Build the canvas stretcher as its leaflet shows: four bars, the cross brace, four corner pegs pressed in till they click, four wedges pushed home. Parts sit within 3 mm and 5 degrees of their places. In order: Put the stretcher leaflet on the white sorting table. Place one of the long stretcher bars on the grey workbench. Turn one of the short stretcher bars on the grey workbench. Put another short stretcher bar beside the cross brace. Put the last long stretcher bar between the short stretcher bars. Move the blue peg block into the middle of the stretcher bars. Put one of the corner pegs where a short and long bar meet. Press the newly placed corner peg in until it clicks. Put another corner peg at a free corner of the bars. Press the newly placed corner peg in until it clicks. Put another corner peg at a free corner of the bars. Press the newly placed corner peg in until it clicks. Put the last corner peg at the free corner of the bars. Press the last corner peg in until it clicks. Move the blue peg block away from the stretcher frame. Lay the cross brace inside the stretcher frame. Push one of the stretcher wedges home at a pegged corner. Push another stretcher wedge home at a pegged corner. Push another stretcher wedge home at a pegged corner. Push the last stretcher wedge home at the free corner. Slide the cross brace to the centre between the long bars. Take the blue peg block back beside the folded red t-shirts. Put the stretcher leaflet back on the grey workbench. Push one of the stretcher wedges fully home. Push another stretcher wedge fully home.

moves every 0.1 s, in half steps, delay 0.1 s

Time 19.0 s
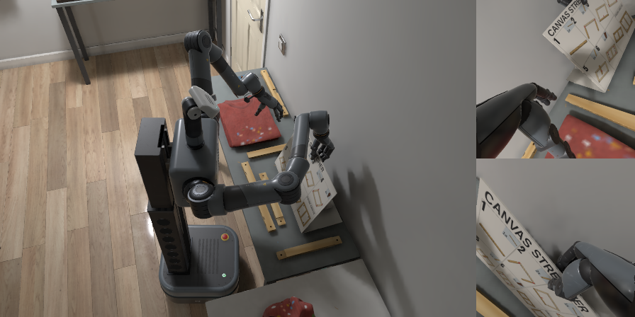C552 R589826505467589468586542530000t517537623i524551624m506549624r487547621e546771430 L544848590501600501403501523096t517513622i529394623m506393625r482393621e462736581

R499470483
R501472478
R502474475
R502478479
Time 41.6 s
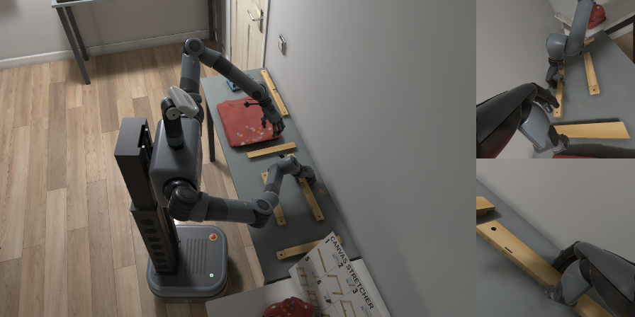C552 R585888517500600500595500533030t517524623i526570625m506570624r485569621e524815430 L546850568501600501430500571055t517489624i527418625m506417625r484417621e454758599

hold
Rt502521494i499488497m500493498r500497499
Rt500501500i500499500m500499500r500499500
Rt500499500i500501500m500501500r500501500
Rt500499500i500502500m500502500r500502500
Rt500499500i500502500m500502500r500503500
Rt500499500i500503500m500503500r500503500
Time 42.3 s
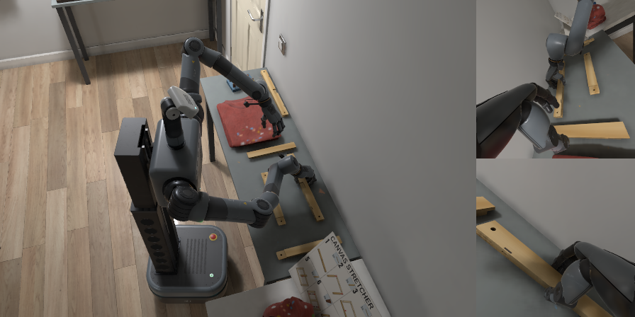C552 R585888517500600500595500533035t517521623i526573625m506572625r485571621e524815430 L546850568501600501430500571055t517489624i527418625m506417625r484417621e454758599

Rt500491500i501508500m500508500r499508500
Rt500492500i501506500m500506500
Rt500495500i500503500
hold
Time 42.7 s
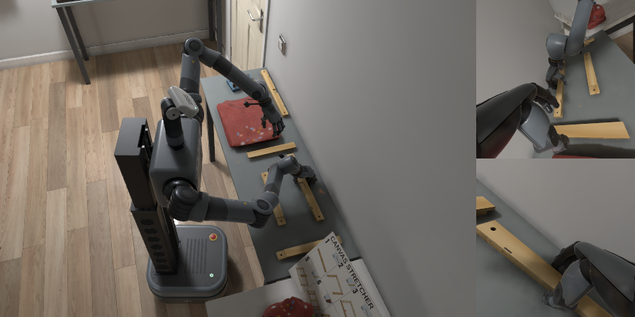C552 R585888517500600500595500533049t517514624i526579625m506579625r485579621e524815430 L546850568501600501430500571055t517489624i527418625m506417625r484417621e454758599

Rt500501500
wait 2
R500476500t500496500i500504500m500504500r500504500
R497450499
R492432497e514464478
R482426490e515460469
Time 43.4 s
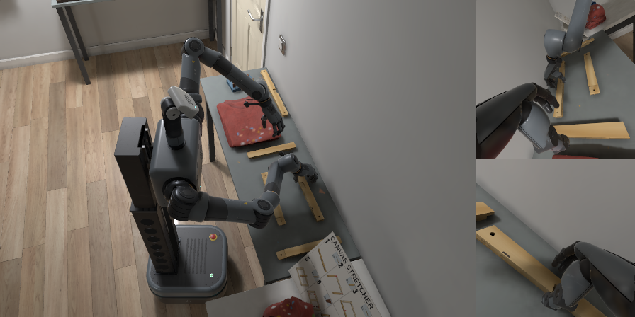C552 R585883517501600500595500533054t517512624i527582625m506582625r484582621e525813428 L546850568501600501430500571055t517489624i527418625m506417625r484417621e454758599

R454450477500502500500
R425476466500504500500
R411494459501506502500
R408498456501506502500e491504442
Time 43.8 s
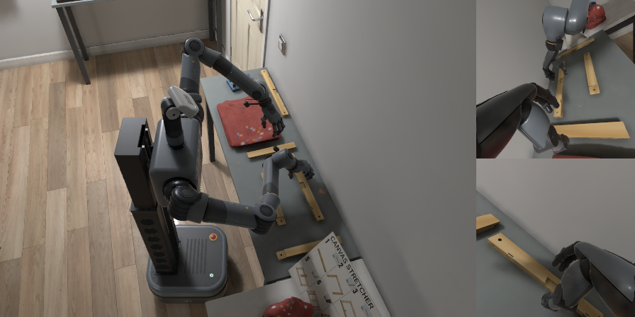C552 R575872513501600500595499531056t517511624i527583625m506583625r484583621e527808418 L546850568501600501430500571055t517489624i527418625m506417625r484417621e454758599

R408502456498504501500
R408504458498504501500
R417512463499506503500
R432522467e486518474
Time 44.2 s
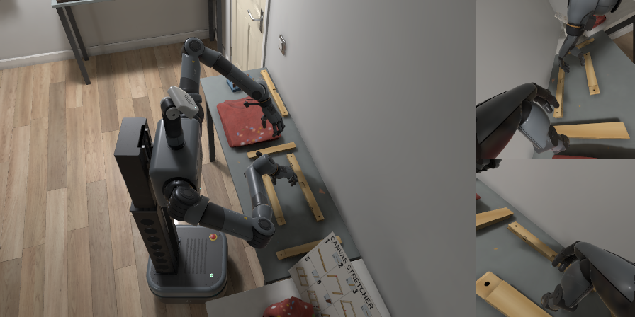C552 R555871504501600501596499527056t517510624i527583625m506583625r484583621e524810406 L546850568501600501430500571055t517489624i527418625m506417625r484417621e454758599

R460532481e492512486
R487538495
R498528501
hold
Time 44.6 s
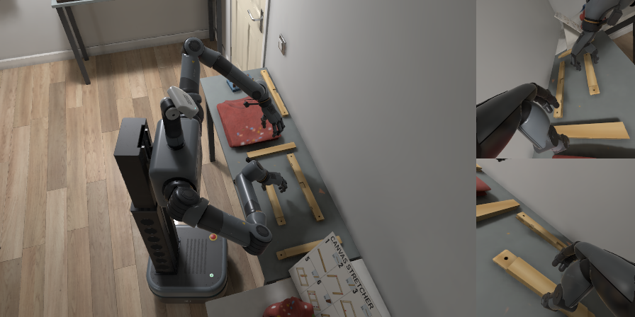C552 R546878499500600500597499526056t517510624i527583625m506583625r484583621e522814402 L546850567501600501430500571055t517489624i527418625m506417625r484417621e454758599

R500502500
hold
hold
hold
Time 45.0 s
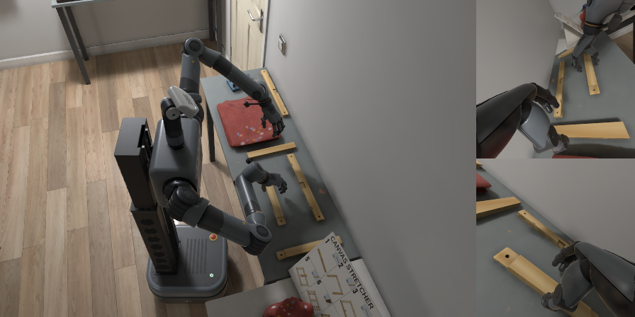C552 R546879499500600500597500526056t517510624i527583625m506583625r484583621e521815403 L546850568501600501430500571055t517489624i527418625m506417625r484417621e454758599

R501514502500502500500
R503528501
R502530499
R500528500
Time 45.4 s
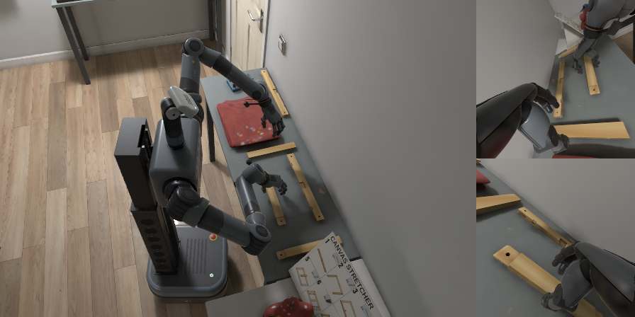C552 R546883499500600500597500525056t517510624i527583625m506583625r484583621e521816403 L546850568501600501430500571055t517489624i527418625m506417625r484417621e454758599

R500524500
R500520500
R500512500
hold
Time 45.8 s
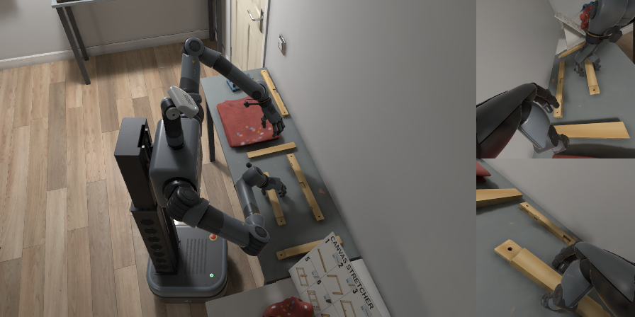C552 R546888499500600500597500525056t517510624i527583625m506583625r484583621e520819404 L546850568501600501430500571055t517489624i527418625m506417625r484417621e454758599

hold
Rt500504500i500497500m500497500r500497500
Rt500510500i499492500m500492500r501492500
Rt500513500i499488500m500488500r501488500
Rt500511500i499488500m500488500r501488500
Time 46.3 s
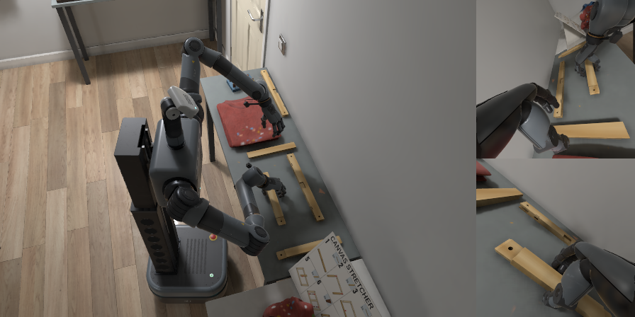C552 R546888499500600500597500525044t517517624i526577625m506577625r485578621e520819404 L546850568501600501430500571055t517489624i527418625m506417625r484417621e454758599

Rt500510500i499488500m500488500r501488500
Rt500499500i500499500m500500499r500494500
Rt501516496i500493498m500498498r500497499
Rt503533489i499486495m500494497r500497499
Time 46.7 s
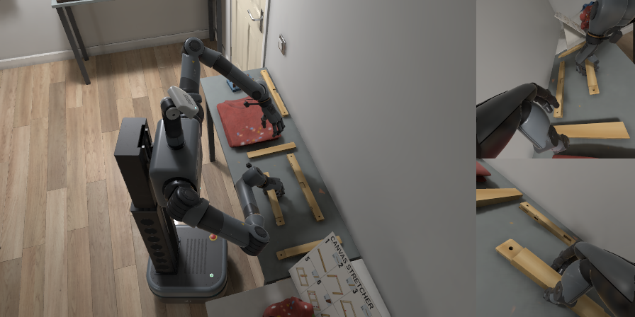C552 R546888499500600500597500525033t517520624i526570625m506570625r486568622e520819404 L546850568501600501430500571055t517489624i527418625m506417625r484417621e454758599

Rt504542482i498479492m500490496r500493498
Rt504539483i498478492
Rt504540483i498475491m500487496
hold
hold
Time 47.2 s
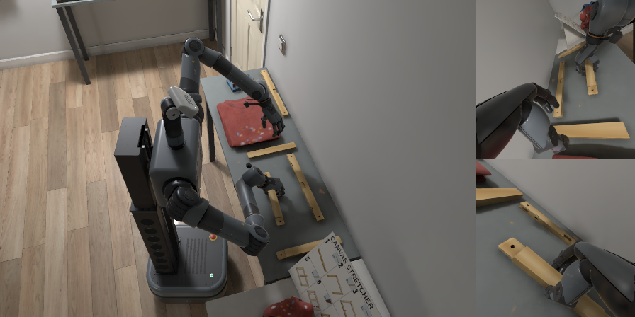C552 R546888499500600500597500525030t518524623i526570625m506570624r485569622e520819404 L546850568501600501430500571055t517489624i527418625m506417625r484417621e454758599

R500474500i498475492e508482498
R499446498e512468492
R505428491500496500500
R511426480500490500500
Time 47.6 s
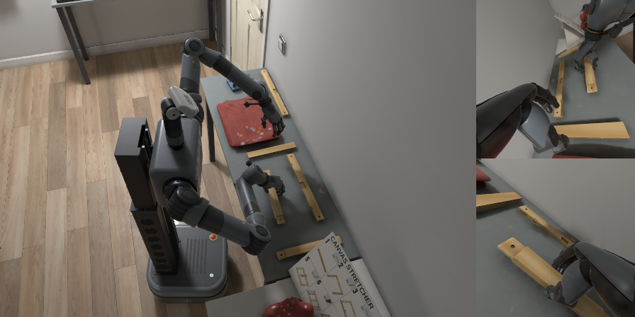C552 R546882499500600500597500525030t517524623i526570625m506569624r486569622e521816403 L546850568501600501430500571055t517489624i527418625m506417625r484417621e454758599

R522452457500480500500
R533480437500470500500
R540494429500464500500e473452422
R540498429498464501500e472446429
